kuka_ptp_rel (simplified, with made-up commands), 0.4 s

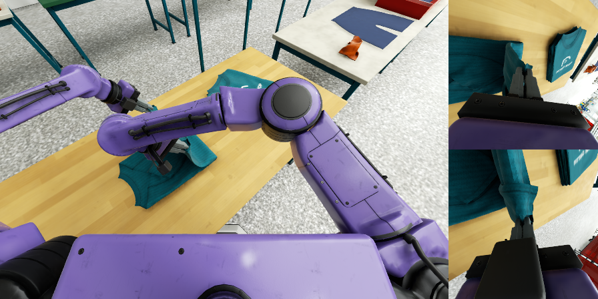R joints 106 -22 77 76 -45 -127 97, 397 137 1016, 35 -40 -85, 57 -63 53, 6. L joints 119 68 54 102 -53 -58 -98, 566 289 1017, 35 -39 -85, 57 -63 53, 8. Torso joints 788. Base. Head 0 60. Camera 117 1 1487, 50 0 -87, 0 -100 0

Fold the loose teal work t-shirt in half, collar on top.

R: PTP_REL {A1 0.21, A2 0.54, A3 -0.05, A4 0.74, A5 0.04, A6 0.15, A7 0.08}
R: GRIP(7.3)
L: PTP_REL {A1 -0.16, A2 -0.64, A3 0.15, A4 -0.33, A5 0.48, A6 -0.02, A7 -0.37}
L: GRIP(7.6)
SET_base({forward 0.0, left 0.0, turn_left 0.79})
